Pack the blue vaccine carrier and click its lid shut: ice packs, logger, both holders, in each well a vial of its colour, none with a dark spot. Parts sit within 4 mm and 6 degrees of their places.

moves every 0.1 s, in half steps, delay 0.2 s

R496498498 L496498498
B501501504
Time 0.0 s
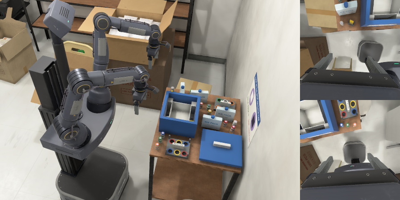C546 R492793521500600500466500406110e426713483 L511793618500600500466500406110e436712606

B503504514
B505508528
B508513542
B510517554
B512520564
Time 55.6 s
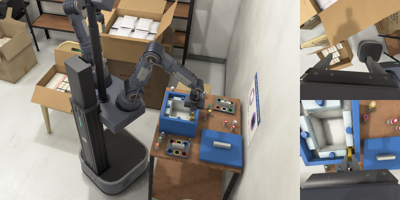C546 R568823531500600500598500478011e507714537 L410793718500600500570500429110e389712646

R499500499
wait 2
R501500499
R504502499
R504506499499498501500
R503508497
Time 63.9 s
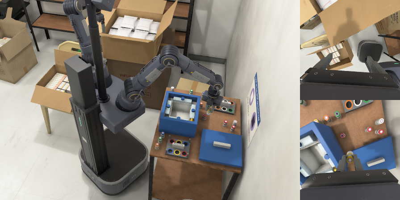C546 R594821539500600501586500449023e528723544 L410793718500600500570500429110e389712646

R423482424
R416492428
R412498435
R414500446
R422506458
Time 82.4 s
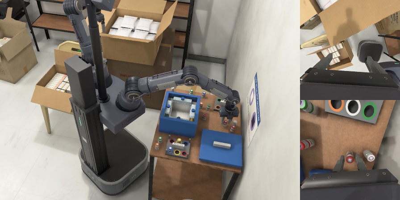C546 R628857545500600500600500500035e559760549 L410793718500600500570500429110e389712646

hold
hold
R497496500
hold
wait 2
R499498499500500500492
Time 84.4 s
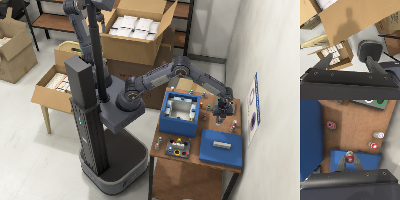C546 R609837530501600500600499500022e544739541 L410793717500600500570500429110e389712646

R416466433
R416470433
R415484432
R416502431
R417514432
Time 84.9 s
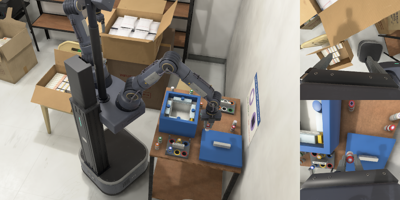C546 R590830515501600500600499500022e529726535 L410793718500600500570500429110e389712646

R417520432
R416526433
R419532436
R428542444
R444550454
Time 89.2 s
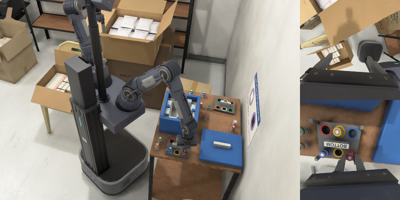C546 R556851488500600500600500499029e526729523 L410793717500600500570500429110e389712646

R522422564500516500500
R527432579500518500500
R530436585500520500500
R531446592501522501500
R535458596501524501500
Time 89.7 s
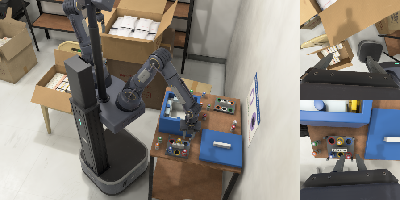C546 R561831500500600499599499489035e514718532 L410793717500600500570500429110e389712646

R536476600500526500500
R537490605501526499500
R536498603501526499500
R537500605503526500500
R539500606501526501500
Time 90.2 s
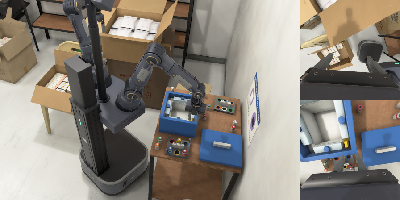C546 R570822525500600499595500469035e509715536 L410793718500600500570500429110e389712646

R536500603500526500500
R537500607500526500500
R537500605501526499500
R539500606501526499500
R536500603501526499500
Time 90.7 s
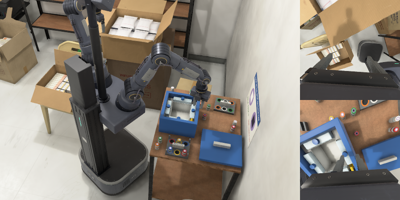C546 R579822549500600499586500450035e517718540 L410793718500600500570500429110e389712646

R537500605500526500500
R537502605500526500500
R536514603501526499500
R533528597501526499500
R533544595501524499500
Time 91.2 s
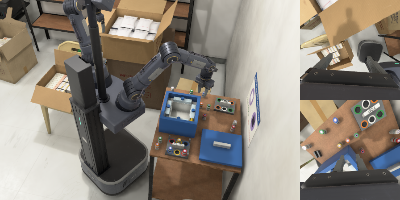C546 R590823580500600499571499430035e530723551 L410793718500600500570500429110e389712646

R534554589501522499500
R528558577501520499500
R525558567500518500500
R517554544500510500500
R509550524501506499500
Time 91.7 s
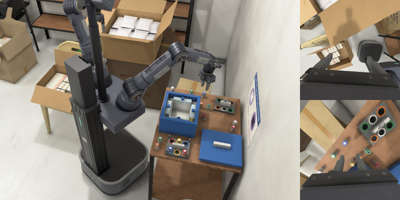C546 R599834604500600499554499416035e542735568 L410793718500600500570500429110e389712645

R503538509
R501524501
R499510499
hold
hold
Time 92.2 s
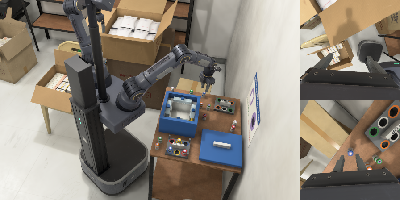C546 R602846611500600499550499413035e547743575 L410793718500600500570500429110e389712645

hold
R500512497
R502526496
R502536496
R501536499
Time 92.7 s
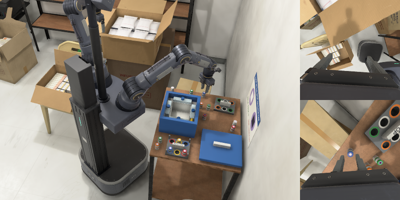C546 R602848611500600500550500413035e548744575 L410793718500600500570500429110e389712645

R499534499
R499528499
R499514499
hold
R499498499
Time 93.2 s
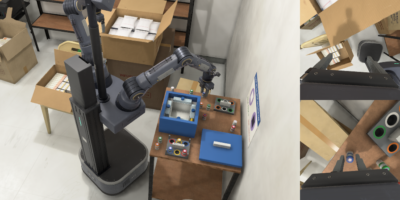C546 R602857610500600500550500413035e550748576 L410793718500600500570500429110e389712645

R499498499501500501481
hold
hold
R499498499
hold
hold
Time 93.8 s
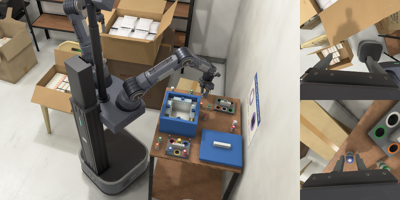C546 R602857610500600500550500413035e551749576 L410793718500600500570500429110e389712645

hold
R499498499500500500492
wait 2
R499474499
R496450493
R489424477
R482414457
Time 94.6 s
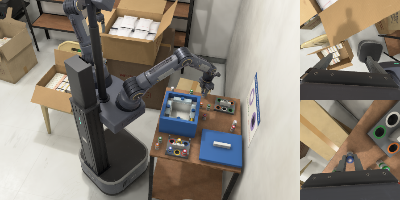C546 R602855610499600500550500413023e550748576 L410793718500600500570500429110e389712645

R477408443
R474408437
R473406433
R473408435
R473418433
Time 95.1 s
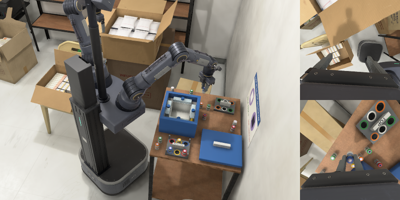C546 R598833599500600500550500413023e540733565 L410793718500600500570500429110e389712645

R471438431
R466464417
R461486402
R457498392
R456500391
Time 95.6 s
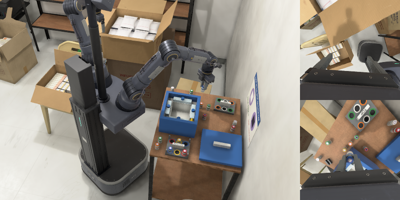C546 R591816584500600500550500413023e527721552 L410793718500600500570500429110e389712646

R456500391
R456498391
R456498391
R456498391
R457500390
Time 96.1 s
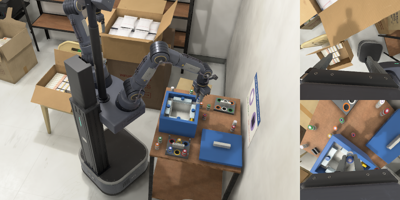C546 R579815554500600500550500413023e513716540 L410793718500600500570500429110e389712646

R457500392
R457498392
R457502395499502499500
R462516407
R469538420
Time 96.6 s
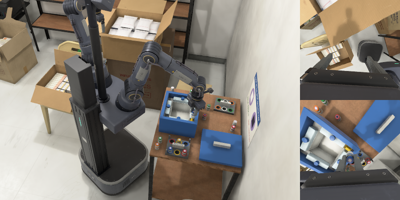C546 R569815528499600500550501413023e504713536 L410793718500600500570500429110e389712646

R477566440
R482590454
R491598476
R496598490
R499582499
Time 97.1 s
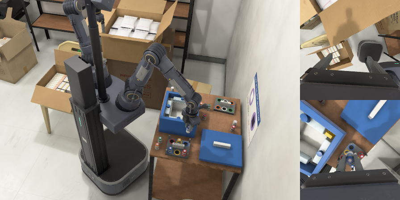C546 R560828507500600500549500413023e511716536 L410793717500600500570500429110e389712646

R500566500
R500542500
R500526500
R499512499
hold
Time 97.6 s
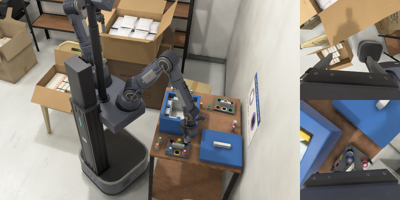C546 R560847506500600500549500413023e526725534 L410793717500600500570500429110e389712646

hold
hold
R500500500
R500506500
R500508500499498501500
R497510500
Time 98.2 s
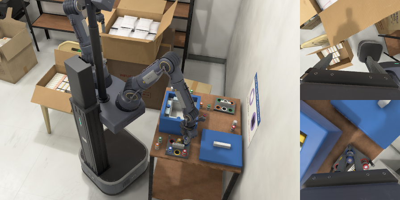C546 R560850506500600500549500413023e527725533 L410793717500600500570500429110e389712646

R497508500
R497510500
R500508500
R500510500
R499508499
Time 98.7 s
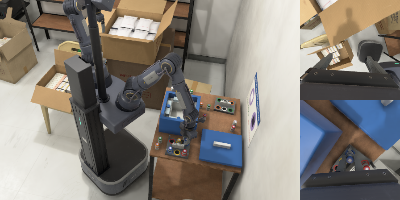C546 R560852506499600499550500413023e529727533 L410793717500600500570500429110e389712646

R499508499
R499508499
R500510500
R499508501500500500510
R497502500500500500506
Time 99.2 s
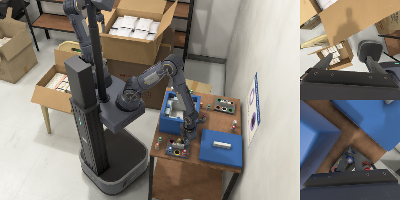C546 R560855506499600499550500413023e531729532 L410793717500600500570500429110e389712646

R497500500
hold
hold
hold
hold
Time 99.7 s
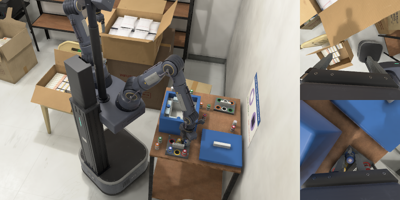C546 R560856506499600499550500413030e532729532 L410793717500600500570500429110e389712646

hold
R499476499
R500448500
R501422501
R504404502501500499506
R508394503
R517396506
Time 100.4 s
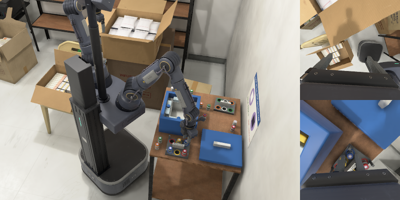C546 R560847506499600499550500413029e525724534 L410793717500600500570500429110e389712646

R538410514
R559436522501500499500
R584466531503500497500
R601488537504500496500
R608502539504500496500
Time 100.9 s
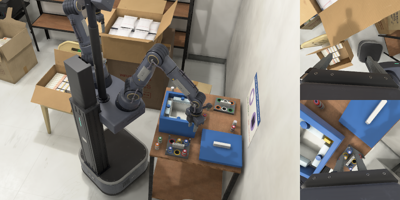C546 R568823508501600500550500413035e513716537 L410793718500600500570500429110e389712646

R610510542503500494500
R608520539503500494500
R606530541503500494500
R603534538503502494500
R603534538502500493500
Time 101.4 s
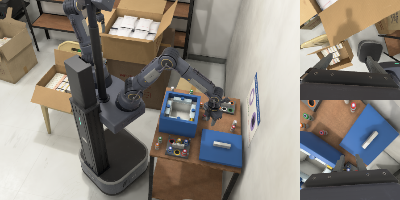C546 R596824519504600503550501413035e530725540 L410793718500600500570500429110e389712646

R605534539502500493500
R602534536
R598536535503500494500
R588540530503500494500
R564542522
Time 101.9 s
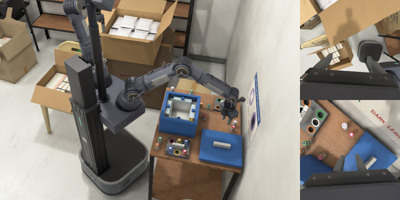C546 R623833529508600505549500413035e549743544 L410793718500600500570500429110e389712646

R542544516
R518534505500500497500
R504524502
R499510499
hold
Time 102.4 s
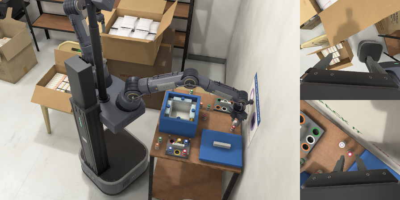C546 R638843534509599506549501413035e559762545 L411793717500600500570500429110e389712646

hold
hold
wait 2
R496496498
hold
hold
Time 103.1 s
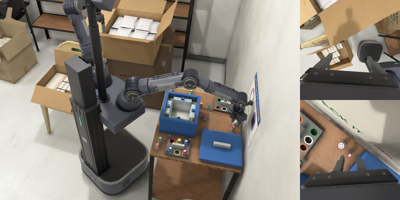C546 R638846534510599506549500413035e559763545 L410793717500600500570500429110e389712646

hold
R497514500
R496528501
R496540501
R499538501
R497536500
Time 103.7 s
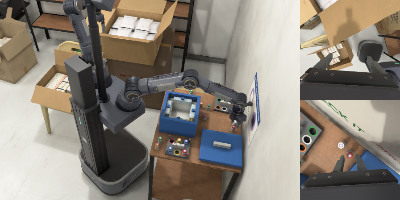C546 R638847534510599506549500413035e560763545 L410793718500600500570500429110e389712646

R499528499
R497516500
hold
hold
R499496501499500499481
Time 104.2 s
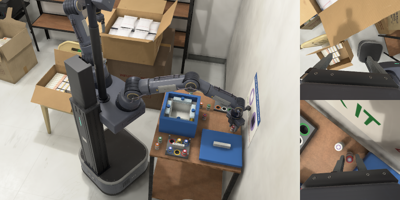C546 R638857534510599506549500413035e561768545 L410793717500600500570500429110e389712646

hold
R499496499500500500500
hold
hold
hold
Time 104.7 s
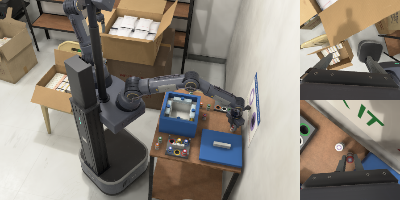C546 R638857534511599506549500413023e561767545 L410793718500600500570500429110e389712646

R499496501500500500492
hold
hold
hold
R497478500
R496454498
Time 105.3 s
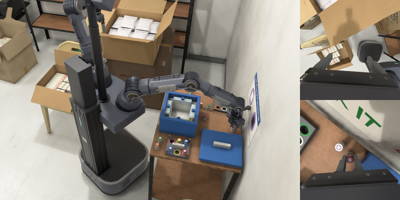C546 R638856534510599506549500413023e561768545 L410793717500600500570500429110e389712646

R492434494500498500500
R483434488500496500500
R463444472500488500500
R441464457500480500500
R423476444500474500500
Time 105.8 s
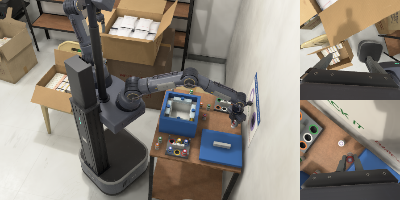C546 R637846533510599506551500414023e558760545 L410793717500600500570500429110e389712646

R413480442500472500500e453434470
R407480444500470500500
R401480447500468500500
R401480453500468500500
R398482458500468500500
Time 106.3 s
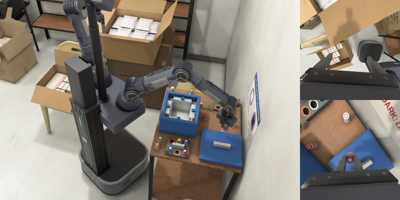C546 R615838519509599508571499429023e547743537 L410793717500600500570500429110e389712646

R394488462499468501500
R391496468499468501500
R393500476501468501500
R389502481501466501500
R387500485500466500500
